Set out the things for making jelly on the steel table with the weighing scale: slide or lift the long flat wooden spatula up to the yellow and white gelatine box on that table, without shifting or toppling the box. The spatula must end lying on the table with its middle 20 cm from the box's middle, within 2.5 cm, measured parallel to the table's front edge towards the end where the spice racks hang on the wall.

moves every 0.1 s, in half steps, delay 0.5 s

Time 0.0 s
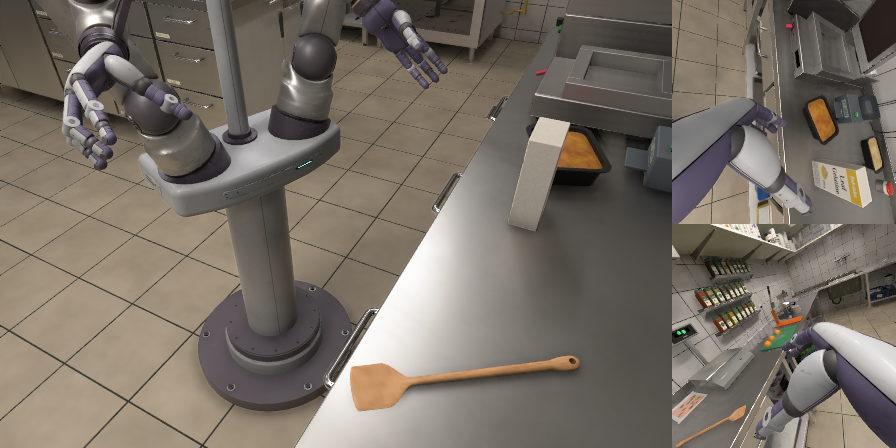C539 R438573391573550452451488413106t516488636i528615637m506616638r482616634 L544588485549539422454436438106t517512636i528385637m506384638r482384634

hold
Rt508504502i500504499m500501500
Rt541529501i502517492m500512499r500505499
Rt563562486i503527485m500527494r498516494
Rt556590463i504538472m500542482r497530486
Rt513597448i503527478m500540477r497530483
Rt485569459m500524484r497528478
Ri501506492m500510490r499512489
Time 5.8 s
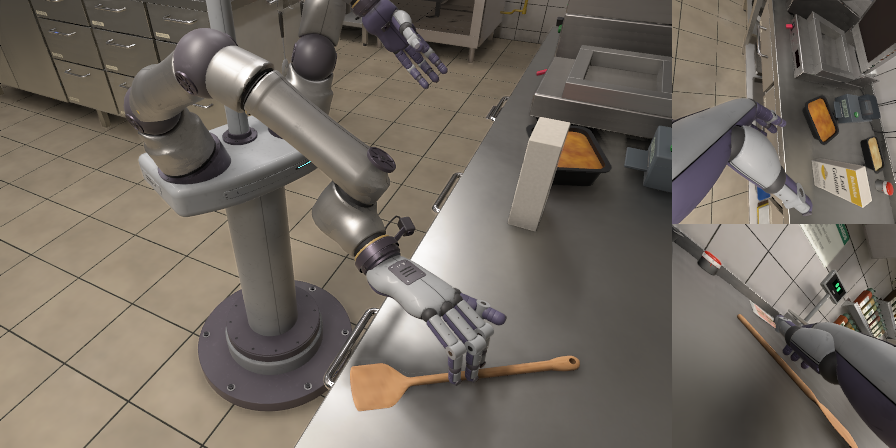C539 R534638350527586456553449432000t571605588i527598626m506603633r484597627 L544588485549539422454436438106t517512636i528385637m505384638r482384634

R499508504
R498510502
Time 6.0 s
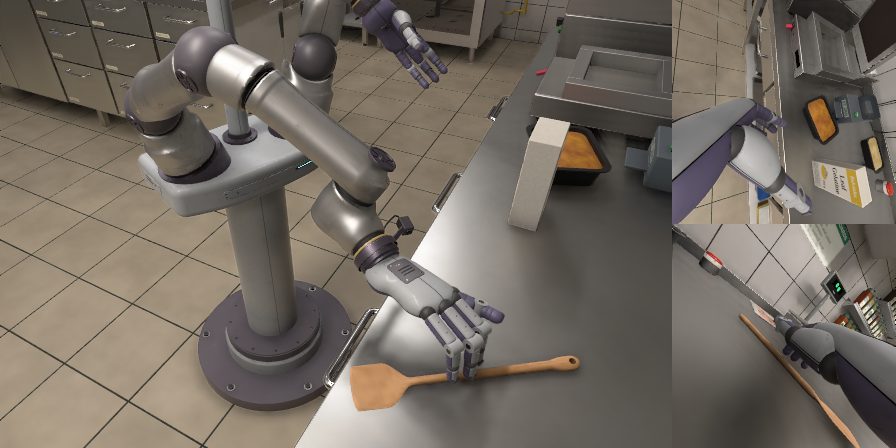C539 R534638351527586456553449432000t571605588i527598626m506603633r484597627 L544588485549539422454436438106t517512636i528385637m506384638r482384634

R500510502
R500512500
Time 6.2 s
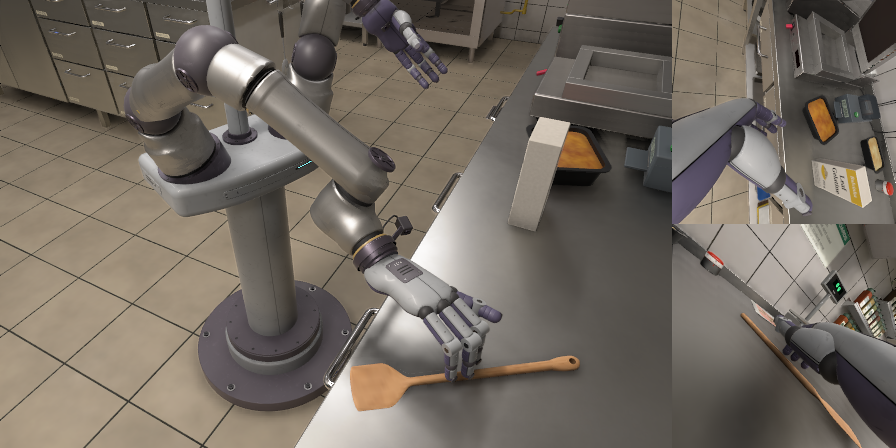C539 R534639351527586456553449433000t571605588i527598626m505603633r484597627 L544588485549539422454436438106t517512636i528385637m505384638r482384634

R500500500
Rm500497501
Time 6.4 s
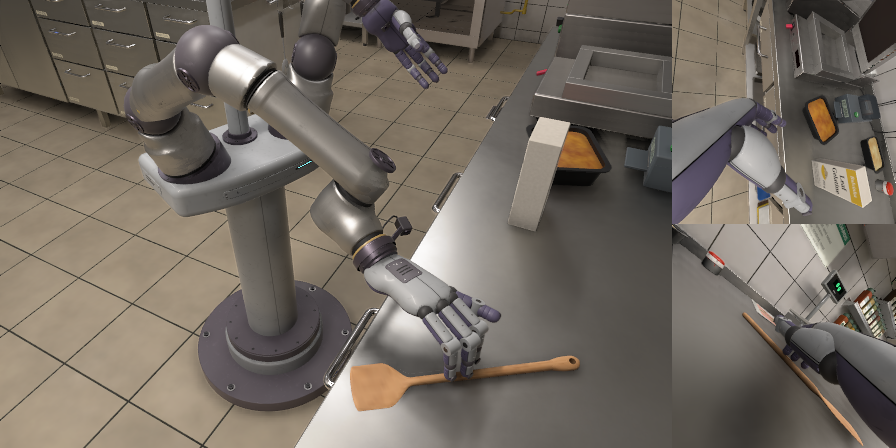C539 R534640352527586456553449433000t571605588i527598626m506603633r484597627 L544588485549539422454436438106t517512636i528385637m505384638r482384634

hold
hold
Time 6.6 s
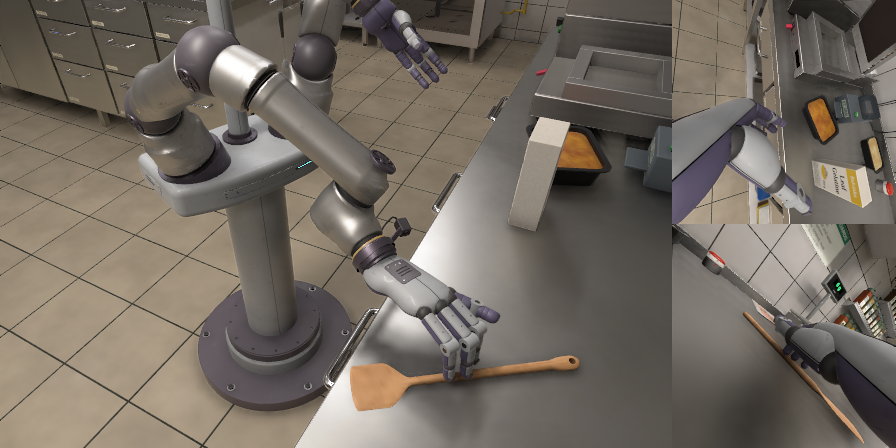C539 R534640352527585455553448433000t571605588i527598626m505604633r484597627 L544588485549539422454436438106t517512636i528385637m505384638r482384634

R500500500
Rm500497500
